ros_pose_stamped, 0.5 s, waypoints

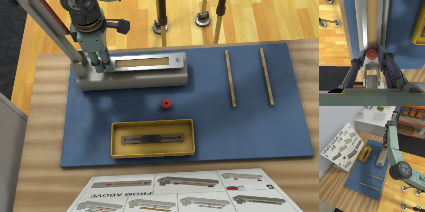R 647 -366 906, 0 1 -100, 99 -14 0, 34. Camera 1113 -260 1580, -42 2 -91, 16 98 -6
pose: {position: {x: 0.6472, y: -0.3661, z: 0.9060}, orientation: {x: -0.753, y: -0.658, z: -0.003, w: 0.001}}
gripper: {position: 0.0342}

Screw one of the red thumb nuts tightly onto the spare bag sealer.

pose: {position: {x: 0.6474, y: -0.3663, z: 0.9064}, orientation: {x: -0.755, y: -0.656, z: -0.002, w: 0.001}}
gripper: {position: 0.0222}
